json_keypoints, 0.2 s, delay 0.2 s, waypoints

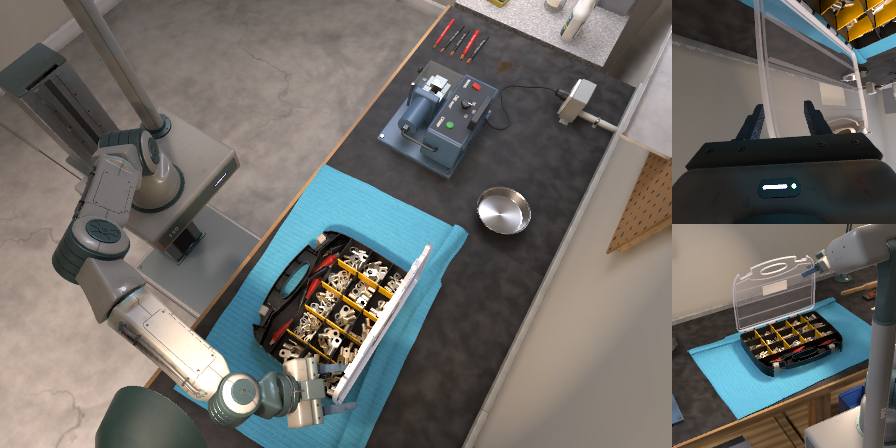R 787 -152 254, 62 56 -56, -67 74 0, 56. Camera 793 -205 1124, -22 34 -91, 83 55 1
{"arm": {"points": [712.9, -218.6, 320.6, 812.5, -180.3, 253.7, 761.4, -123.4, 253.9]}}

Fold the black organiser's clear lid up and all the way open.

{"arm": {"points": [760.3, -215.0, 292.1, 861.8, -182.7, 222.6, 816.2, -113.7, 239.3]}}
